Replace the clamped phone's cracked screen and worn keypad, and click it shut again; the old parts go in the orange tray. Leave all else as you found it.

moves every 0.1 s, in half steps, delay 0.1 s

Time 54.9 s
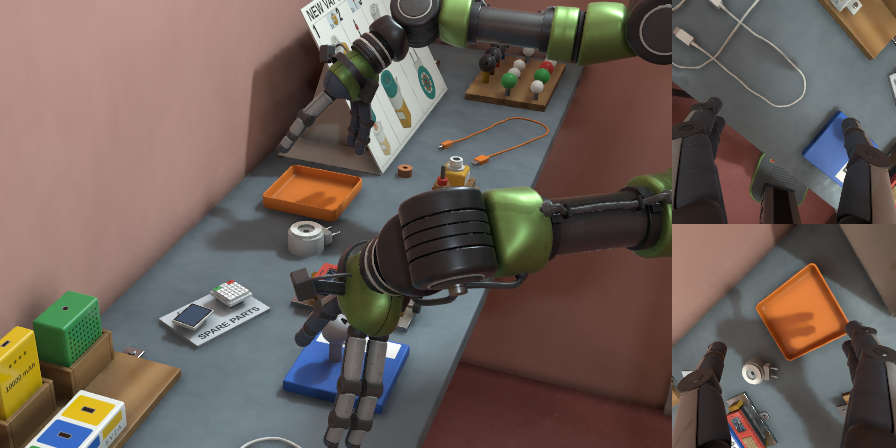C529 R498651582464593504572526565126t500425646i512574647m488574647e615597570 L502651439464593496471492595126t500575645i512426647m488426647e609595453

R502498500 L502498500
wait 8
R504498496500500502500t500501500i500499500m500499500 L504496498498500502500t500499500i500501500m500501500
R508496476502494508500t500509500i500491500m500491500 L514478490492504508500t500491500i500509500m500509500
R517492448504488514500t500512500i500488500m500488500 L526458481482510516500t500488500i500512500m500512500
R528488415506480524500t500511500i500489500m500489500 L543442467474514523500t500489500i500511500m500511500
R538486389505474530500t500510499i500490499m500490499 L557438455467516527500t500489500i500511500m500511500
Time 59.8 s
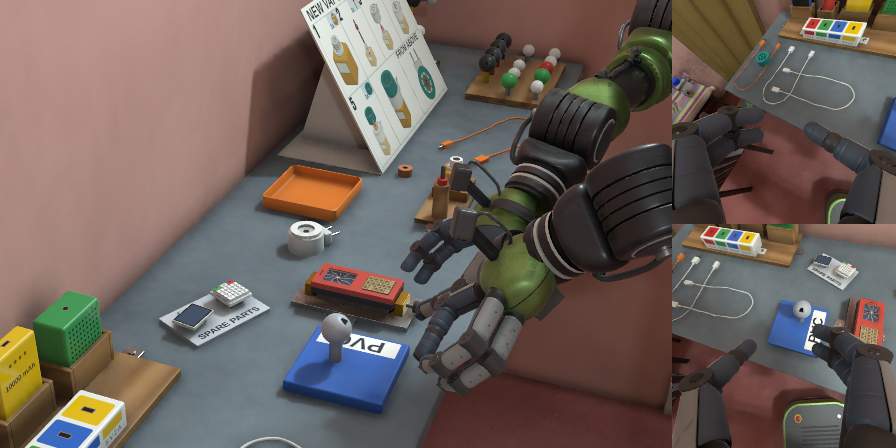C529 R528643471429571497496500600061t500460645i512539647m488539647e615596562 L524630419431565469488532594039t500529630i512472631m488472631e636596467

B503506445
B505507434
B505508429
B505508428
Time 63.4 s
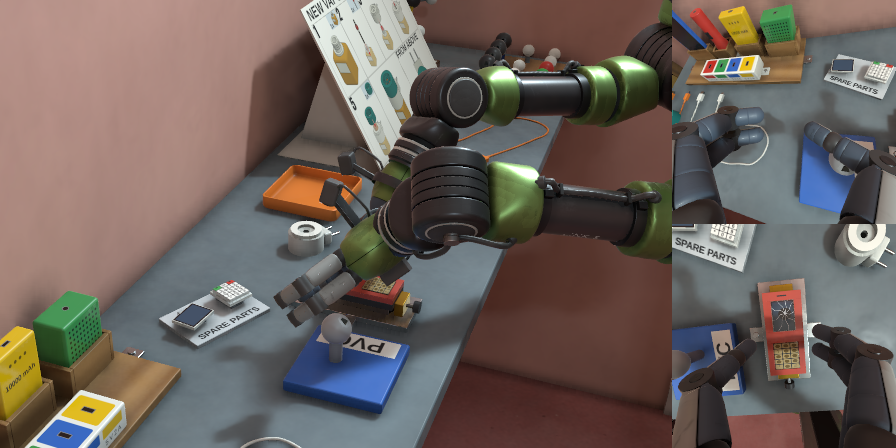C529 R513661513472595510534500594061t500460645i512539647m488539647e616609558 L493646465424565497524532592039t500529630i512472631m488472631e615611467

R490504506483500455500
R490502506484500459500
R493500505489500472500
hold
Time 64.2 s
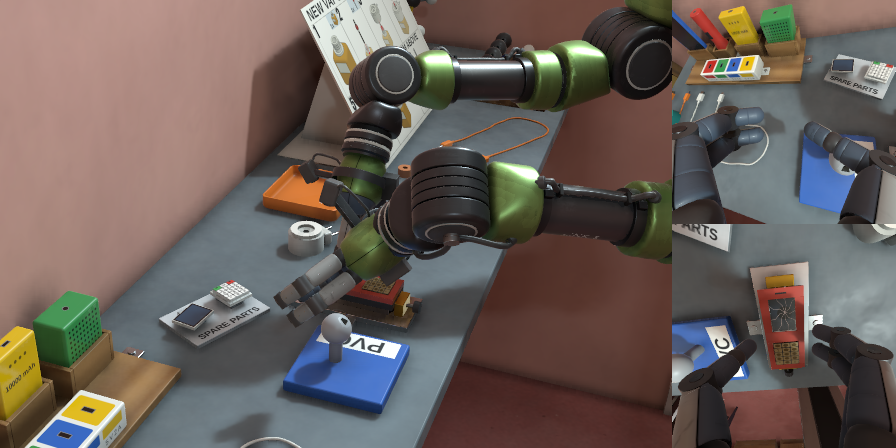C529 R512662513500600500534500594061t500460645i512539647m488539647e600604556 L493646465424565497524532592039t500529630i512472631m488472631e615611467

R503516501
R503532503
R503538503
R503534503
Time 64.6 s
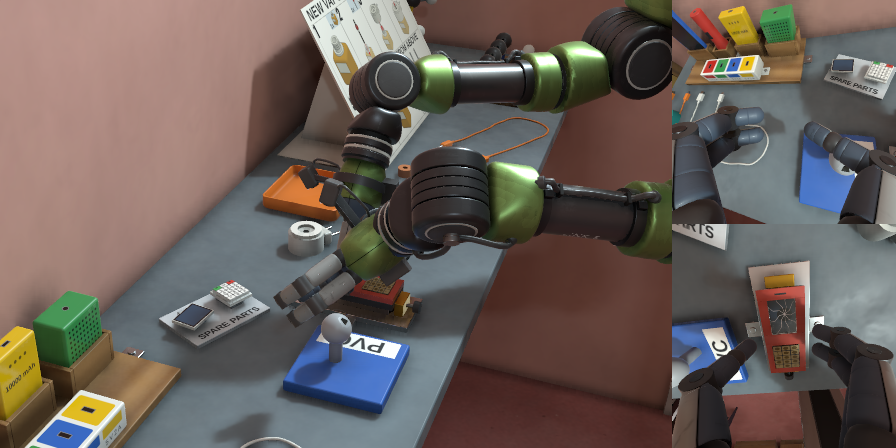C529 R512665513500600500534500594061t500460645i512539647m488539647e600604556 L492646465424565497524532592039t500529630i512472631m488472631e615611467

R503520501500500500500
R503510501
hold
Rt500504500i500496500m500496500
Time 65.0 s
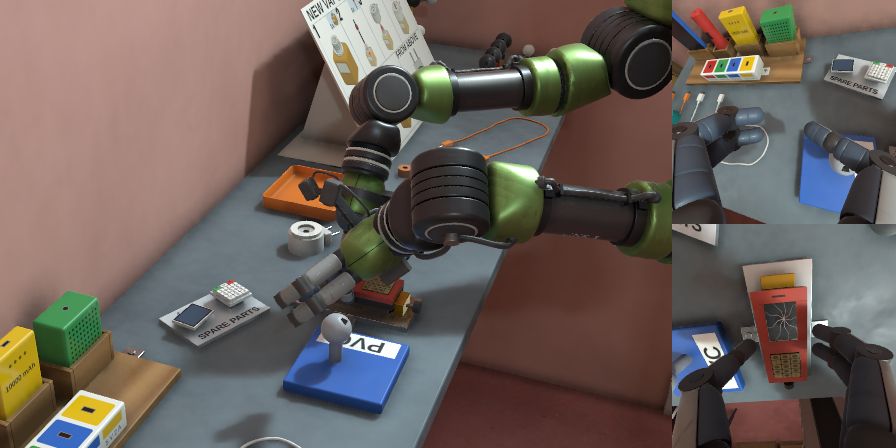C529 R512668514500600500534500594061t500460645i512539647m488539647e600604556 L492646465424565497524532592039t500529630i512472631m488472631e615611467

Rt500512500i500488500m500488500
Rt500512500i500488500m500488500
Rt500511500i500488500m500488500
Rt500512497i500492498m500492498
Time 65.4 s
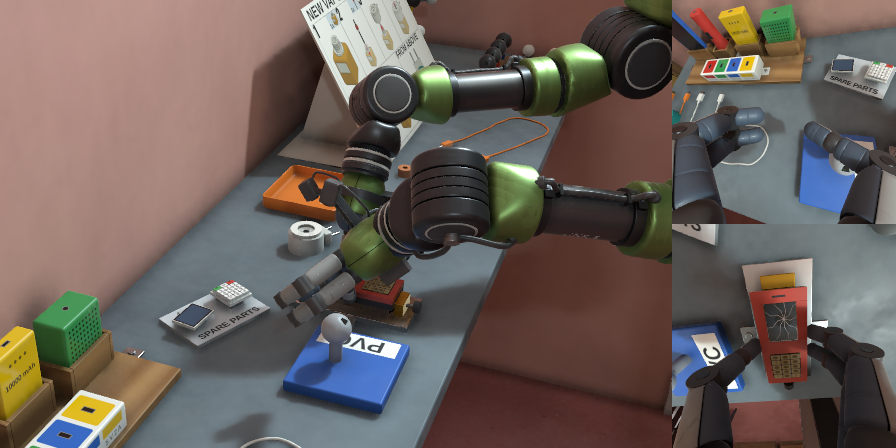C529 R512668514500600500534500594046t500468646i512531647m488531647e600604556 L493646465424565497524532592039t500529630i512472631m488472631e615611467

Rt500530488i500477493m500477493
Rt500545475i500464485m500464485
Rt500545474i500463485m500463485
R503496501t500546473i500460483m500460483 L503498501
R503486503500500500500t500545474
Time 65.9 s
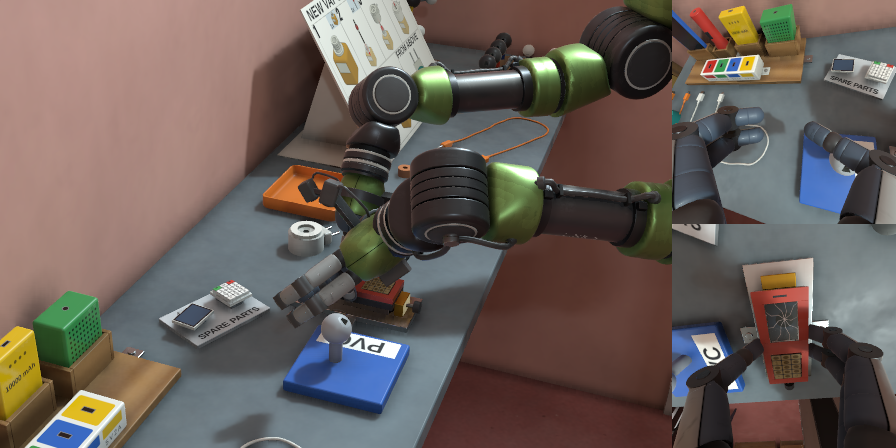C529 R512668513500600500534500594043t500471644i512531647m488531647e600603556 L492646465424565497524532592039t500529630i512472631m488472631e615611467

R503478503t500545475
R503466501
R503462501
R502466499
